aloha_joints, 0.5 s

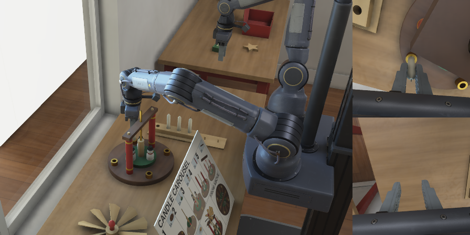R joints -1 5 -19 109 -20 62 -8, 362 -358 1011, 0 0 -100, 1 100 0, 36. L joints -3 69 25 58 -46 69 52, 607 50 849, -1 0 -100, -26 97 0, 13. Torso joints 515. Base. Camera 98 1337 1873, 21 -79 -57, -96 -29 4
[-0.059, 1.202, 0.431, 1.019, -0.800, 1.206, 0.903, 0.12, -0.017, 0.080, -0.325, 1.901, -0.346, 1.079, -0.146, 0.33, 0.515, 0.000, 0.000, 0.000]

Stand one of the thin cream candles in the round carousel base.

[-0.062, 1.199, 0.428, 1.026, -0.804, 1.199, 0.911, 0.31, -0.017, 0.081, -0.325, 1.901, -0.346, 1.078, -0.146, 0.33, 0.515, 0.000, 0.000, 0.000]
